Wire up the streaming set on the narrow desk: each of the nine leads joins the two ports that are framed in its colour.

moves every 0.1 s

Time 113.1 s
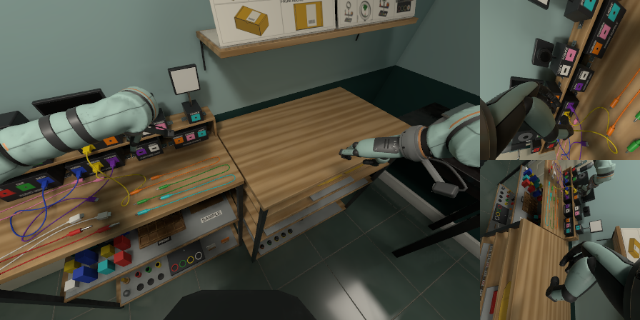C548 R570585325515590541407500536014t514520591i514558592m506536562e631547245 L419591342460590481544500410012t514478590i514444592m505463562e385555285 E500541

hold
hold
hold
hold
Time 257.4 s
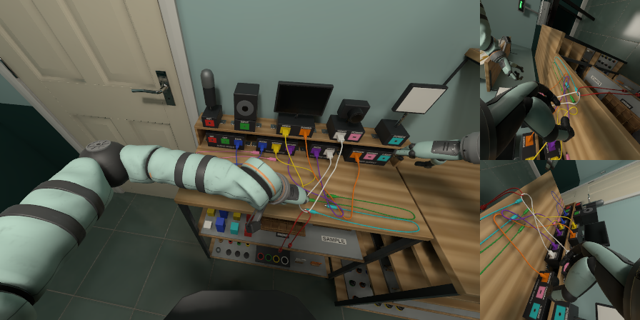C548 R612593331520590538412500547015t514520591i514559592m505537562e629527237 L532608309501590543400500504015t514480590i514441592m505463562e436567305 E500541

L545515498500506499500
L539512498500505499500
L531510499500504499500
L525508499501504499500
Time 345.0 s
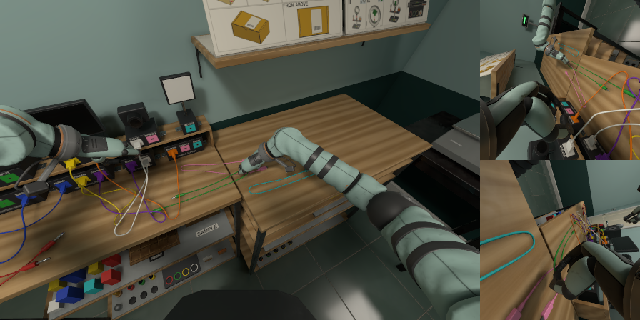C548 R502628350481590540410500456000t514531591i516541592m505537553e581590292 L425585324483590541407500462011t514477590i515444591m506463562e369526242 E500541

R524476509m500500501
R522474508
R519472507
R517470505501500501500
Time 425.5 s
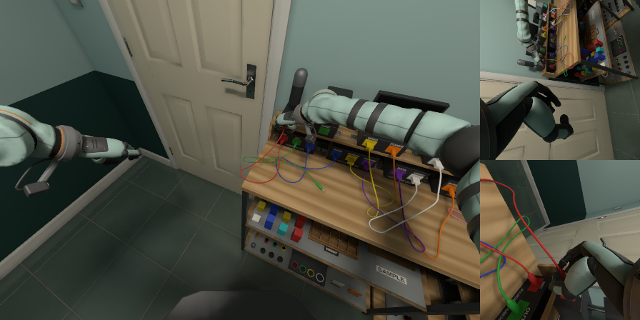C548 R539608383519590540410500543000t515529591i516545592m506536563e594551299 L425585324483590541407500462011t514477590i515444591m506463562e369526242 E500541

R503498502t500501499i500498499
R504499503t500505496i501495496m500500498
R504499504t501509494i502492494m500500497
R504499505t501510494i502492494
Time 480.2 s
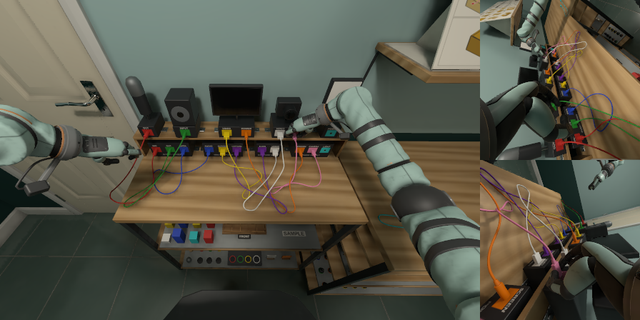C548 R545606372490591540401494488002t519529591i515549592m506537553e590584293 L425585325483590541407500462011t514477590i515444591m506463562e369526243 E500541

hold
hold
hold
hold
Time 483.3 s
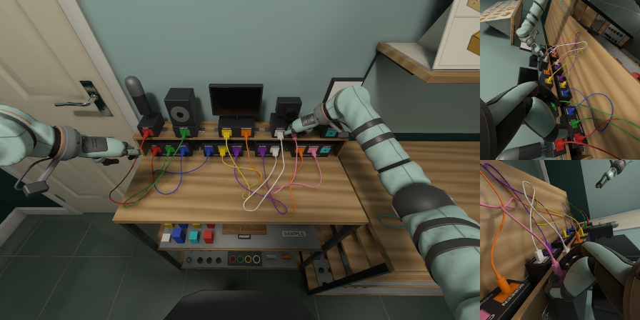C548 R545606373495590543401501487012t517522591i514557592m506536557e590583292 L425585324483590541407500462011t514477590i515444591m506463562e369526242 E500541

R501497497m500500505
R501492490
R501485481t499500499
R502477472
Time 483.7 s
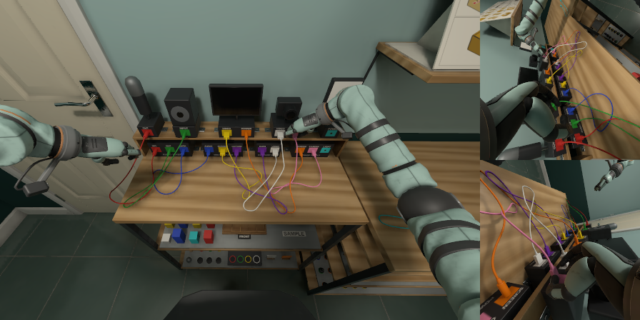C548 R545603368495590543401501487011t515522591i515557592m506536562e594583290 L425585324483590541407500462011t514477590i515444591m506463562e369526242 E500541

R505472466500501500500
R521476465500506500500
R538483467500511500500m500500501
R549492470499516501500e536500462
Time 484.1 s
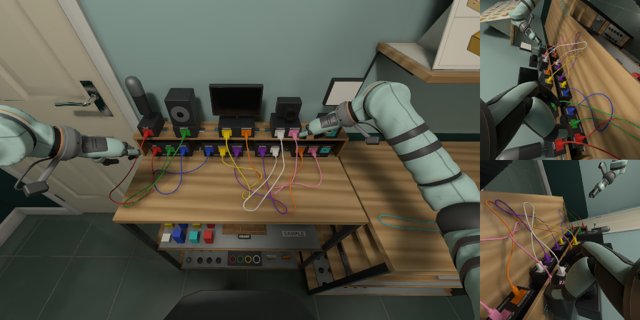C548 R554593355500590545400501496012t514522590i515557592m506536562e608582280 L425585324483590541407500462011t514477590i515444591m506463562e369526242 E500541

R554498473499520501500e532502457
R556501475500522500500
R556501476500523500500
R556501476499523500500
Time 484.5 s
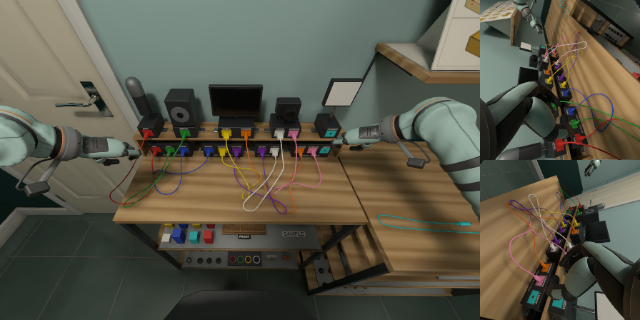C548 R578594344512590543404500528012t514522590i515557592m506536563e621582260 L425585325483590541407500462011t514477590i515444591m506463562e368526243 E500541

R556500475499522499500e518495457
R555499475500522499500
R555499476500523500500
R556499476500523500500e507497464
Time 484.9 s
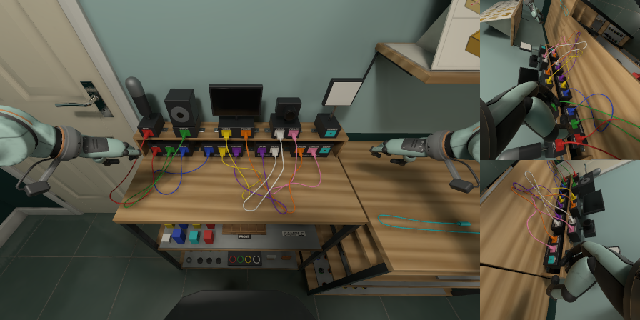C548 R603594334525590536418500558012t514522590i515557592m506536563e628580241 L425585325483590541407500462011t514477590i515444591m506463562e368526243 E500541

R556499476500522499500e504500467
R556501476499523499500e502500470
R556504477499523499500e499503474
R555509477500523499500e497507477
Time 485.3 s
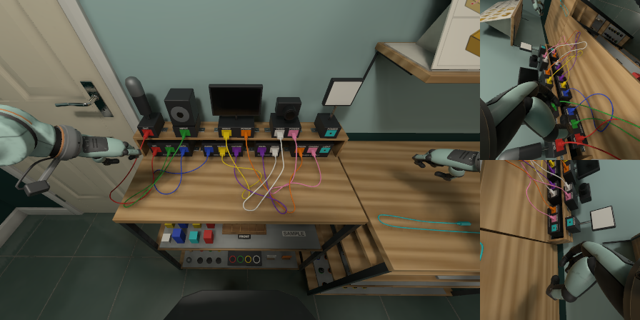C548 R627595324536590525442500581012t514522590i515557592m506536563e629580228 L425585325483590541407500462011t514477590i515444591m506463562e368526243 E500541

R554515476500523499500e495510479
R553520477500523499500e493513484
R551524478500523499500e492514488
R549527479499523499500e492515492
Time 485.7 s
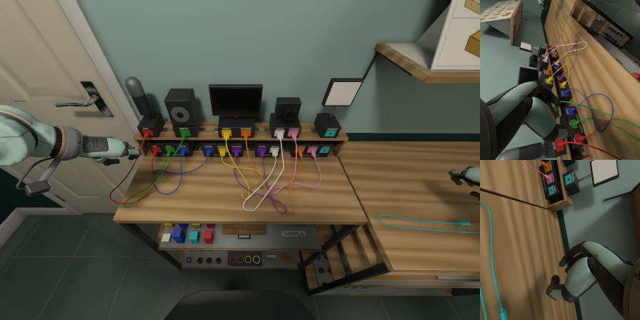C548 R648602316541590514468500595012t514522590i515557592m506536563e626585220 L425585325483590541407500462011t514477590i515444591m506463562e368526243 E500541

R546527480500522500500
R540528483500518500500
R531528486500513499500
R520528490499507499500
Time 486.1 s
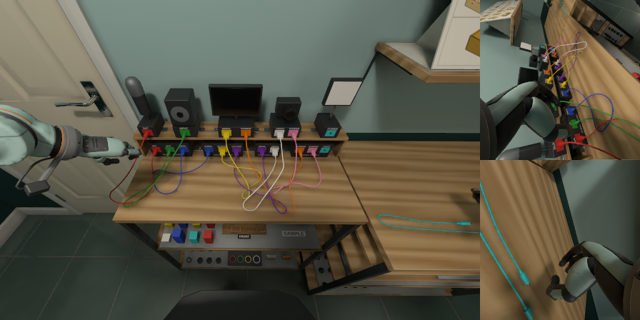C548 R668616307543590501498500600012t514522590i515557592m506536563e623591218 L425585325483590541407500462011t514477590i515444591m506463562e368526243 E500541

R510526494
R504520497500501499500
R501515499
R500507499
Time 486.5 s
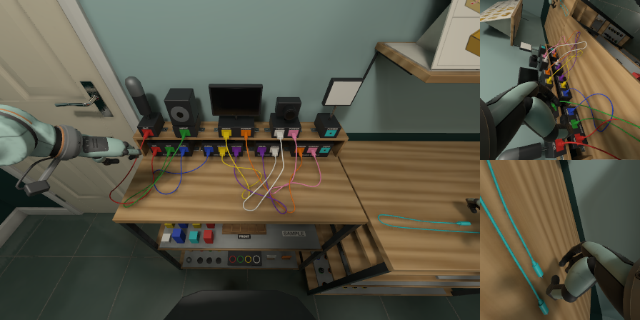C548 R671626306544590499500501600012t514522590i515557592m506536563e621595219 L425585325483590541407500462011t514477590i515444591m506463562e368526243 E500541

R499501499
hold
hold
hold
R497507499
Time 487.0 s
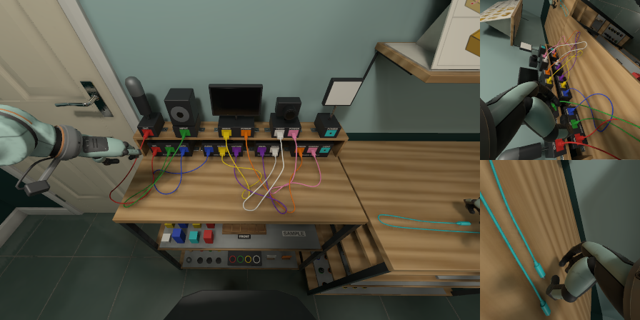C548 R671626306544590499501501600012t514522590i515557592m506536563e621595219 L425585325483590541407500462011t514477590i515444591m506463562e368526243 E500541

R495516500
R496520500
R497518499501500500500
R498514499
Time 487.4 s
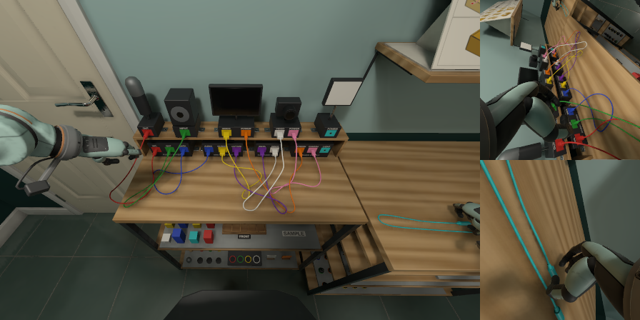C548 R669634306544590499501500600012t514522590i515557592m506536563e618599219 L425585325483590541407500462011t514477590i515444591m506463562e368526243 E500541

R499509499e495507503
R499504499
hold
hold
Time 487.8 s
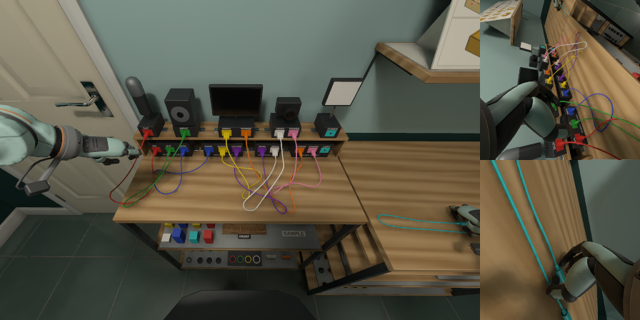C548 R669637306544590500501500600011t514522590i515557591m506536563e617600219 L425585325483590541407500462011t514477590i515444591m506463562e369526243 E500541

Rt500503500i500497500
Rt500505500i500495500
hold
Ri501495500
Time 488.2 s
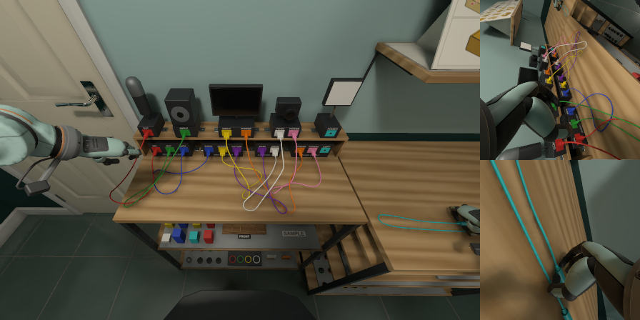C548 R669637306544590500501500600006t514526590i515553591m506536563e617600219 L425585325483590541407500462011t514477590i515444591m506463562e369526243 E500541

Ri501496500
Ri500496500
Rt500502500i500496501
Ri500498501
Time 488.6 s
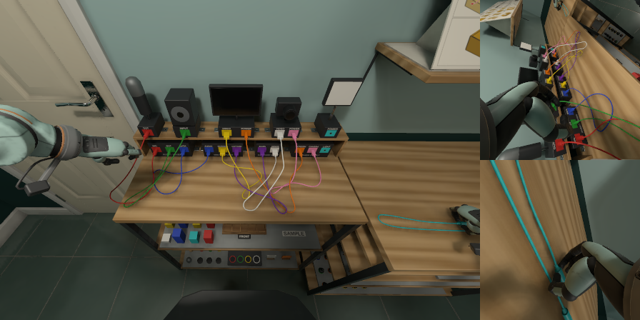C548 R669637306544590500501500600003t514527590i515549591m506536563e617600219 L425585325483590541407500462011t514477590i515444591m506463562e369526243 E500541

Rt501501499i500498499m500500499
Rt501504498i501495498m500500498
Rt501507497i501493497m500500497
Rm500500497
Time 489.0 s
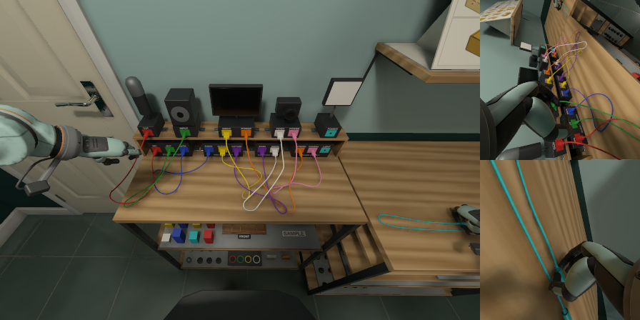C548 R669637306544590500501500600002t514528590i515548591m506536561e617600219 L425585325483590541407500462011t514477590i515444591m506463562e369526243 E500541

Rt501506498m500500497
Rm500500497
hold
R500498499m500500497
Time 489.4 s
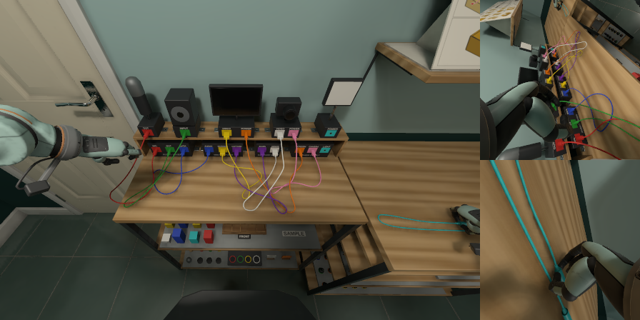C548 R669637306544590500501500600001t514528590i515548591m506536558e617600219 L425585325483590541407500462011t514477590i515444591m506463562e369526243 E500541

R500491499
R499481500m500500497
R495469502500498500500t501503499i501496499
R491461504500496500500t500503499i500497499m500501499
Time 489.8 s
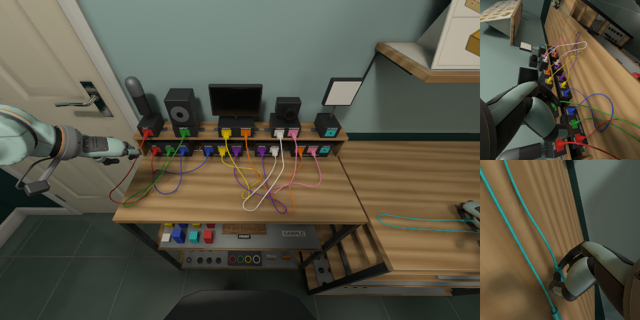C548 R668630307544590500499500600001t515528590i515548592m506536554e619597218 L425585325483590541407500462011t514477590i515444591m506463562e368526243 E500541

R484454508500490500500
R477450511500482500500m500501501e515477502
R473449514500478501500t501504498i501495497e515475505
R470451516500477501500t501505498m500500499e514474509
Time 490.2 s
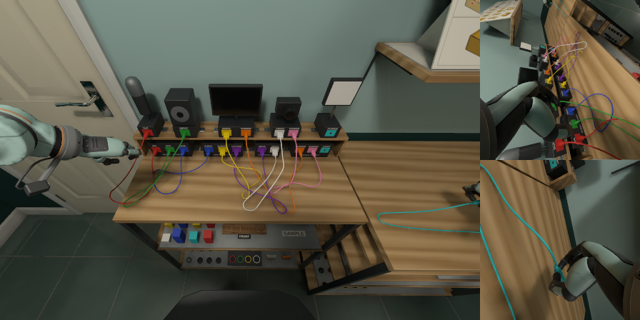C548 R661612311543590508481500598002t514528590i515548592m506537554e625587219 L425585325483590541407500462011t514477590i515444591m506463562e368526243 E500541

R463458520500477500500t501506498i501494497e512477514
R457467524500477500500t500507497e509482518
R452480527500477501500e506489523
R450490528500477501500t501507497e503495526
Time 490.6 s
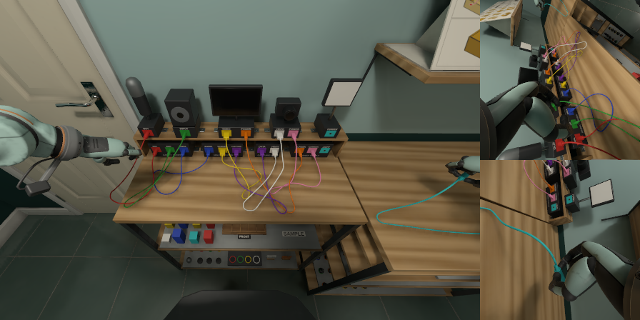C548 R641596322537590523445501584002t514528590i515548592m506537553e629580227 L425585325483590541407500462011t514477590i515444591m506463562e368526243 E500541

R448496529500477501500i501493496
R448498529501477501500
R448501529501477501500
R449505528500477501500e491507539
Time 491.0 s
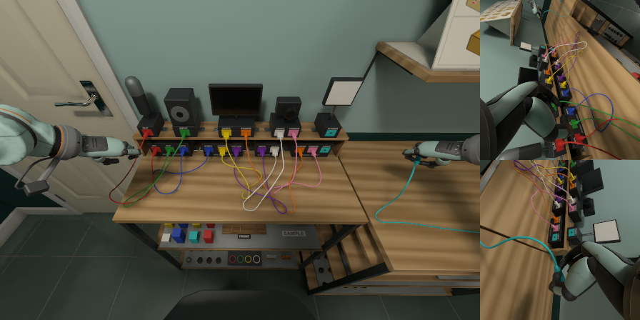C548 R618596335527590534421501561002t515528590i515548592m506537553e629578240 L425585325483590541407500462011t514477590i515444591m506463562e368526243 E500541

R451512528500477501500e485514540
R453521527501477501500
R456530525501477501500
R460536523501477500500
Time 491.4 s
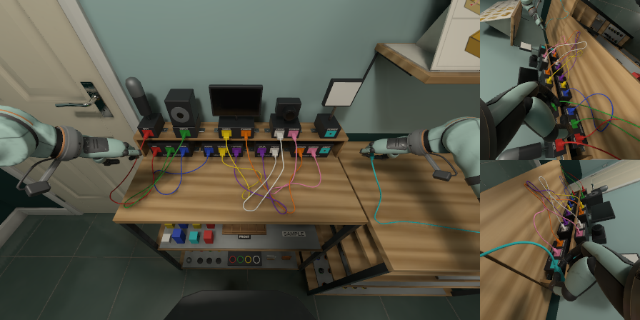C548 R600604346515590540406500535002t515528590i515548592m506537553e621586256 L425585325483590541407500462011t514477590i515444591m506463562e369526243 E500541

R465537520501478500500
R468535519500481500500
R475531519500486500500
R482526519500492500500
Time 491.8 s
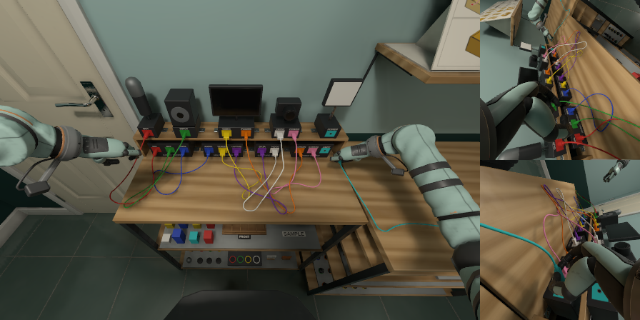C548 R584621356501590543400500502002t515528590i515548592m506537553e610593268 L425585325483590541407500462011t514477590i515444591m506463562e369526243 E500541

R491519518500497500500
R498513517501499500500
R500506514
R500501509
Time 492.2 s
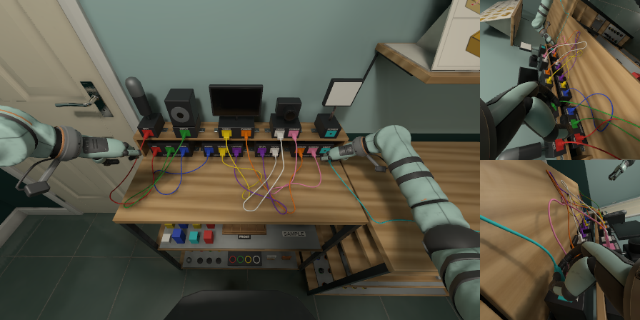C548 R581628364499590543400500499002t515528590i515548592m506537553e603593276 L425585325483590541407500462011t514477590i515444591m506463562e369526243 E500541

R500499504t501505497i501494497m500501499
Rt501503498i501496498
Ri501497499m500500501
Rt500503499m500499502
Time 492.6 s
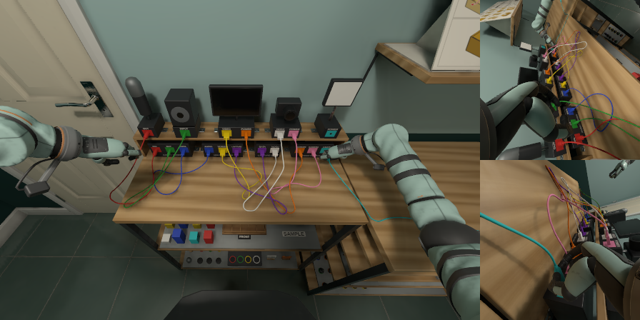C548 R581629365500590544400500499002t515528590i516548592m506538553e602593277 L425585325483590541407500462011t514477590i515444591m506463562e369526243 E500541

hold
Ri500497498m500500502
hold
hold
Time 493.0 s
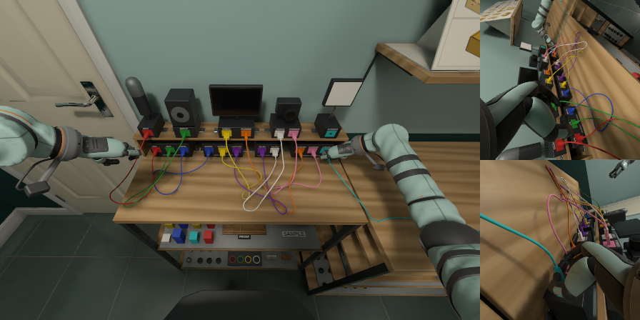C548 R581629365500590544400500499002t514528590i515548592m506537555e602593277 L425585325483590541407500462011t514477590i515444591m506463562e369526243 E500541

R500497503500501500500t501505498i501495498
R500496506500503500500t501507497i501494497m500500499
R500497506m500500498
R500498504i501493496
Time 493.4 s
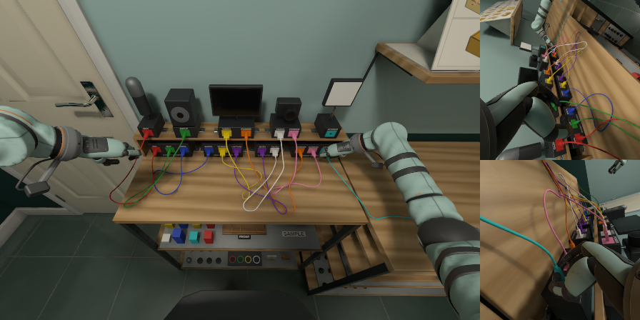C548 R581628368501590543400500502002t514528590i515548592m506537555e601592279 L425585325483590541407500462011t514477590i515444591m506463562e369526243 E500541

R500498503t501507497
R500498503m500500499
Rt501509496i502492495
Rt501510496i502490495
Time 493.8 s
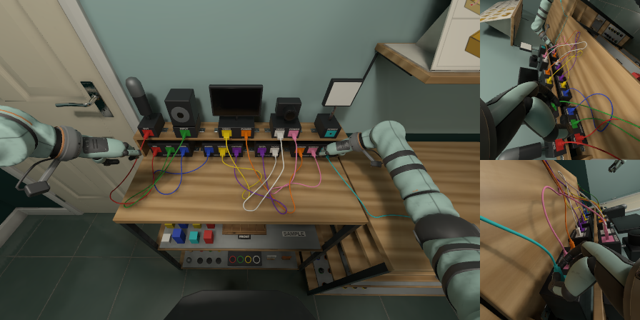C548 R581628369501590543400500502002t515528590i515548592m506537553e600591280 L425585325483590541407500462011t514477590i515444591m506463562e369526243 E500541

Rt501512495i502489494
Rt501513494i502488493
Rt501514492i502487491
R500498500t501515492i501486491
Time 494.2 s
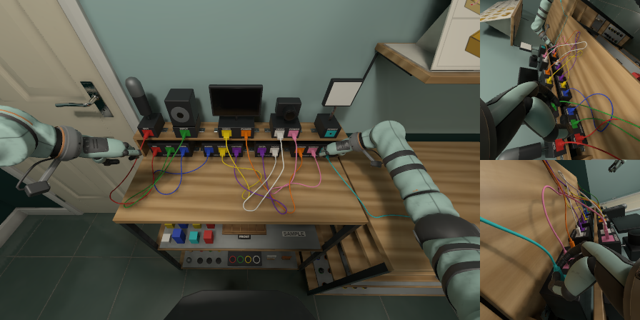C548 R581628369501590543400500502001t516529590i516548592m506537553e600591280 L425585325483590541407500462011t514477590i515444591m506463562e369526243 E500541

hold
hold
hold
hold
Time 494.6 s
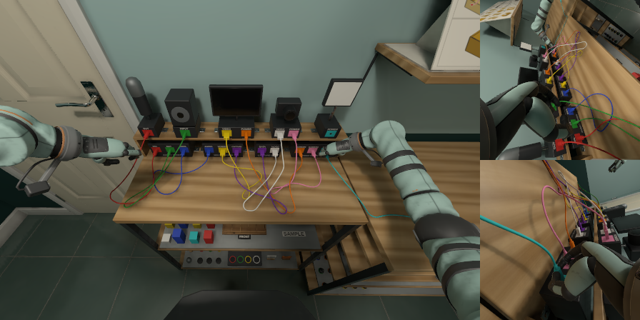C548 R581628369501590543400500502001t516529590i516548592m506537553e600591281 L425585325483590541407500462011t514477590i515444591m506463562e369526243 E500541

R501498501500498500500t501517490i503484489
R501498503500496500500t502519488i504482486
R500498504500496500500t502520488i504481486
R500498504500496500500
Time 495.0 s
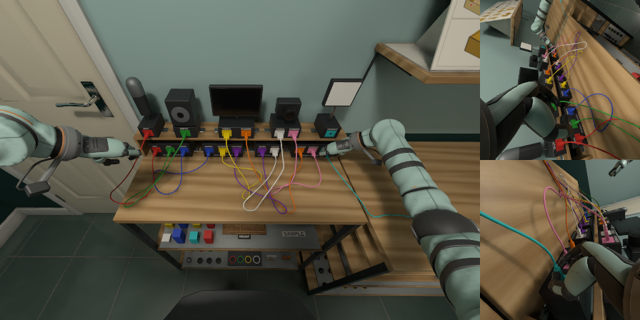C548 R581628370499590543400500497001t516529590i516548592m506537553e599590283 L425585325483590541407500462011t514477590i515444591m506463562e369526243 E500541

R501498505500496500500
R501499505500496500500
R500498506500496500500
R500498506500497500500
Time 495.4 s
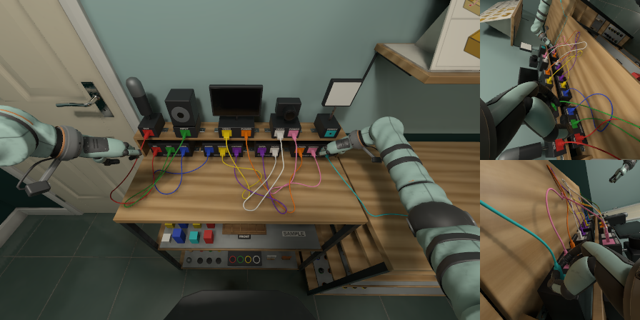C548 R581628371497590543400500492000t518530590i516548592m506537553e597588286 L425585325483590541407500462011t514477590i515444591m506463562e369526244 E500541

R501498507
R501499506
hold
hold
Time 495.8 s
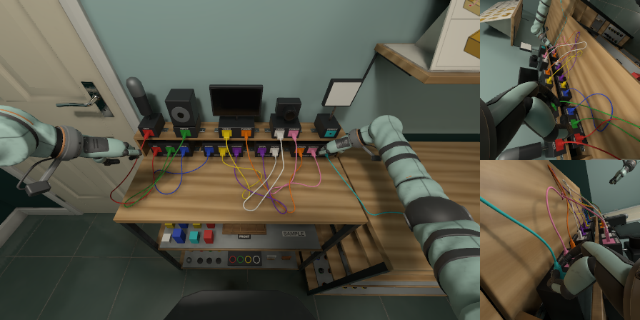C548 R581628373496590543401500489000t518530590i516548592m506537553e596586288 L425585325483590541407500462011t514477590i515444591m506463562e369526244 E500541

hold
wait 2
R500498501
R500498499
R500498498
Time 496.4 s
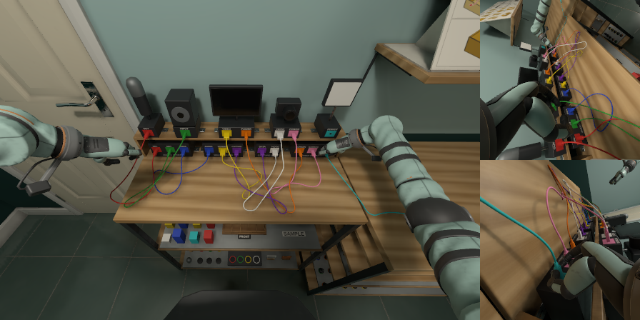C548 R581628372496590543401500490000t518530590i515548592m506537553e596587287 L425586325483590540407500462011t514477590i515444591m506463562e369526243 E500541

R500498497t499514492i503485491
Rt500505497i501494497
Rt501499500i500501500
R500498498t501499500
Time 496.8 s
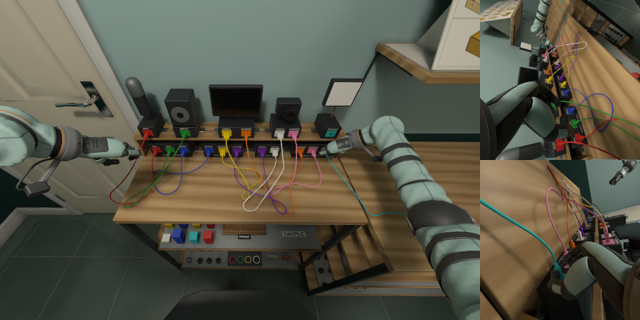C548 R581628371496590543401500490001t517529590i515548592m506537553e597587286 L425585325483590541407500462011t514477590i515444591m506463562e369526243 E500541

R501498499500499500500t501499500i500502500
Rt500498500i500502500
R500499498t499494500i499507500m500500501
R500499498t497494500i499507499m500499505
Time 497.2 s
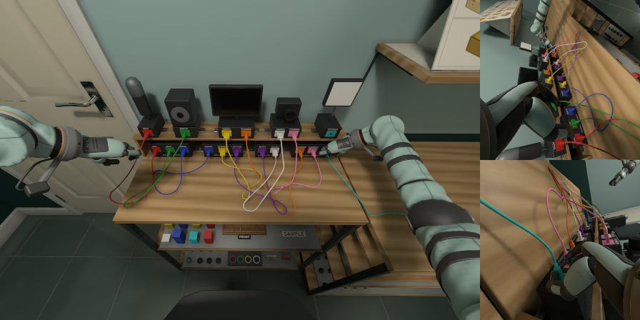C548 R581628371495590543401500489006t518526590i515552592m506537553e597587286 L425585325483590541407500462011t514477590i515444591m506463562e369526243 E500541

Rt497497500i499505499m500498506
Ri500501499m500499506
R500497497i500499500m499500505
R500492490t499500500
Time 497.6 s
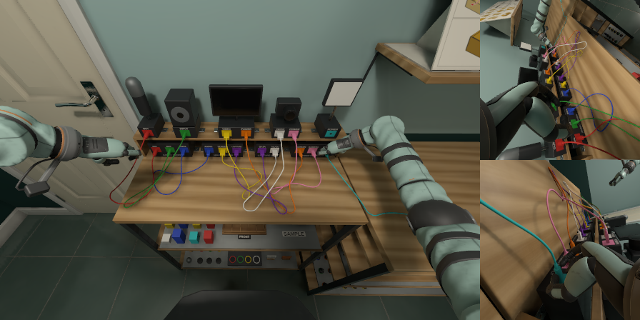C548 R581628370496590543401500489010t515523590i514556591m506536560e597587285 L425585325483590541407500462011t514477590i515444591m506463562e369526243 E500541

R500486481
R501478473
R504471467500501501500
R517472465500506501500
